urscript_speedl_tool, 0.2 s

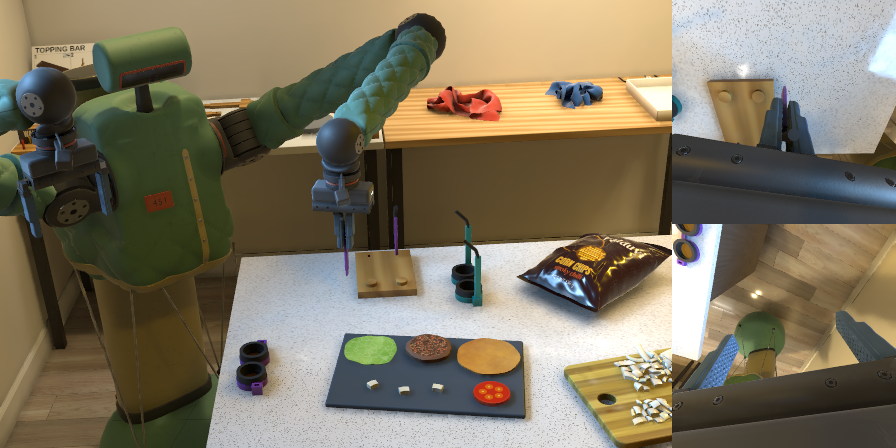R -469 612 1311, 0 100 0, -80 0 -60, 110. L -27 799 1539, 0 100 0, -97 0 23, 6. Base. Camera 936, -3 44 90, 100 6 0

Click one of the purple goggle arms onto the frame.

speedl(in_tool([0.000, 0.000, 0.000, 0.00, 0.00, 0.00]), a=5) # right
rq_move(0) # right
speedl(in_tool([0.128, 0.026, -0.006, 0.00, -0.02, 0.72]), a=5) # left
rq_move(255) # left
set_base([0.000, 0.000, 0.00])
